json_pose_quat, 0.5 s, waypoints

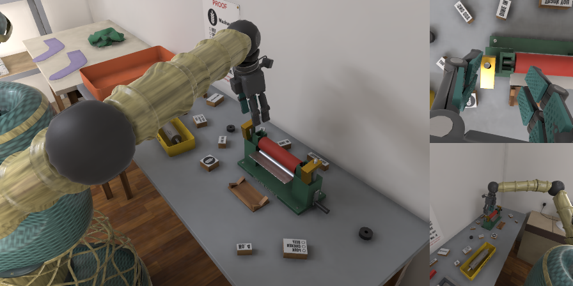R 722 135 201, 14 13 -98, 43 -90 -5, 57. Camera 692 -680 722, -9 79 -61, 100 6 -6
{"arm": {"position": [0.722, 0.135, 0.201], "rotation": [0.046, -0.971, -0.220, -0.085], "gripper": 0.057}}

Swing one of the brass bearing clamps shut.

{"arm": {"position": [0.712, 0.153, 0.198], "rotation": [0.031, -0.943, -0.324, -0.069]}}
